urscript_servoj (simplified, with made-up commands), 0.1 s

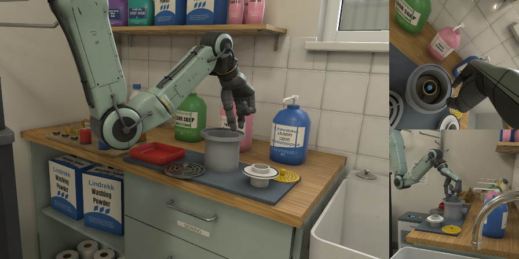R joints 7 8 123 5 -94 -22, 575 -35 1060, 2 -17 -98, 97 24 -2, 17, tips 19 31 148, 20 82 150, 8 52 88, -14 48 79. Torso joints 781. Camera -179 -670 1265, 65 72 -23, 75 -66 4
servoj([0.1172, 0.1406, 2.1431, 0.0799, -1.6429, -0.3915])
rq_move(217)
set_thumb([0.019, 0.031, 0.148])
set_index([0.020, 0.082, 0.150])
set_middle([0.008, 0.052, 0.088])
set_ring([-0.014, 0.048, 0.079])
set_torso([0.781])

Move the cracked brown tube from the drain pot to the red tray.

servoj([0.0620, 0.1204, 2.1653, 0.0376, -1.6548, -0.3679])
rq_move(216)
set_middle([0.008, 0.052, 0.089])
